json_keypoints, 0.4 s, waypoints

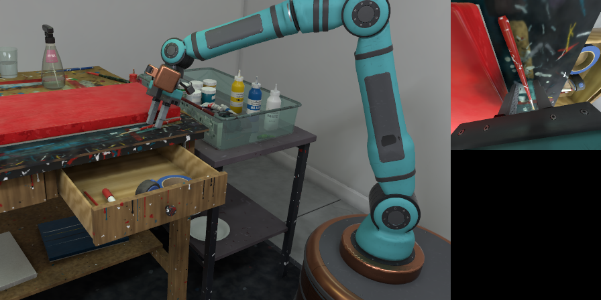R 828 -3 139, 23 33 -92, -82 58 0, 31. Camera 476 1204 621, 9 -91 -41, -99 -14 8
{"arm": {"points": [801.2, -42.1, 248.9, 849.2, -17.9, 138.6, 807.3, 11.7, 138.8]}}

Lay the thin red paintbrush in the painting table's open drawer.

{"arm": {"points": [800.6, -41.0, 249.0, 837.8, -9.7, 138.7, 819.0, 3.9, 138.6]}}
